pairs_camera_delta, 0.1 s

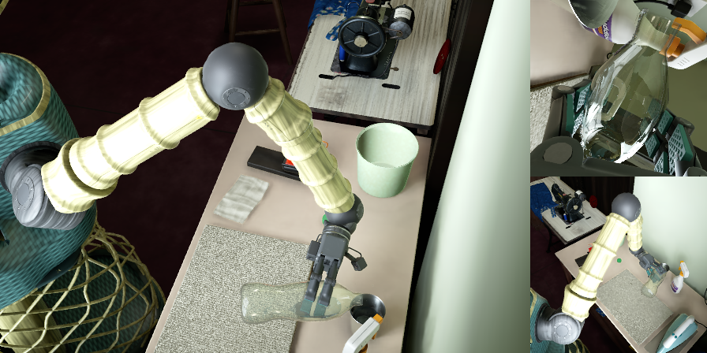R 106 268 1354, -32 83 -45, 4 -47 -88, 78. Camera 1351, -4 -65 -76

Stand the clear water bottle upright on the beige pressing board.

position x=-4 y=-3 z=+5 rotation rx=+0.0 ry=+7.0 rz=-6.0 grip=-3
